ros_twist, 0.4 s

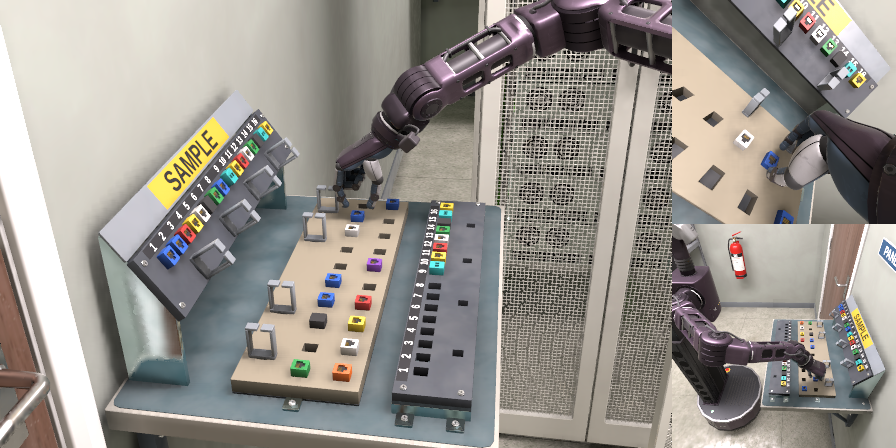R 616 -274 51, 0 0 -100, 100 3 0, 16, tips 12 19 105, 12 59 105, 5 37 62, -8 34 56, -18 33 50. Base. Camera 380 789 597, 22 -85 -47, -97 -23 -5

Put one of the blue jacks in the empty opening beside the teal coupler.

twist: {linear: {x: 0.001, y: 0.001, z: -0.008}, angular: {x: 0.00, y: 0.00, z: 0.00}}
gripper: {position: 0.016}
thumb: {thumb_x: 0.000, thumb_y: 0.000, thumb_z: 0.000}
index: {index_x: 0.000, index_y: 0.000, index_z: 0.000}
middle: {middle_x: 0.000, middle_y: 0.000, middle_z: 0.000}
ring: {ring_x: 0.000, ring_y: 0.000, ring_z: 0.000}
little: {little_x: 0.000, little_y: 0.000, little_z: 0.000}
cmd_vel: {linear: {x: 0.000, y: 0.000}, angular: {z: 0.000}}
